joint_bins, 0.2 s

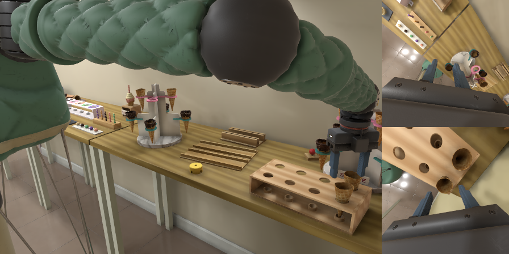R joints 80 84 -99 91 -92 71 -42, 638 -759 160, 0 0 -100, 76 -65 0, 64. L joints 110 70 -104 115 -82 91 84, 672 410 424, -1 0 -100, 64 -77 -1, 39. Torso joints 857. Base. Camera -132 -1004 555, 62 71 -33, 74 -67 -4

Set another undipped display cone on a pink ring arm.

127 128 128 128 128 127 128 148 128 128 128 128 128 128 128 90 128 128 128 128
